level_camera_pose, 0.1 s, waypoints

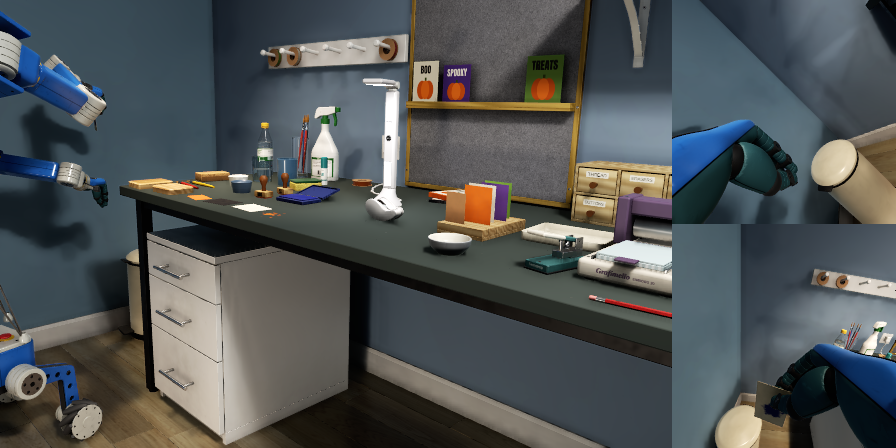R -893 46 2170, -16 83 53, 90 -10 43, 0, tips 15 41 124, 21 52 125, 5 53 125. L -864 380 2124, 3 89 45, -14 45 -88, 0, tips 15 -41 124, 21 -51 125, 4 -49 125. Base. Camera 1034, 0 21 98, 100 -1 0
R277512793484583553590490543000t500500500i500500500m500500500 L284595781503589545486545412000t500500500i500500500m500500500 B500500500

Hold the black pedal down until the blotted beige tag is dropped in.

R277519793484583553589490544000t501511496i499494498m500498499 L284602781504590544486544411000t500497499i500502499m500500499
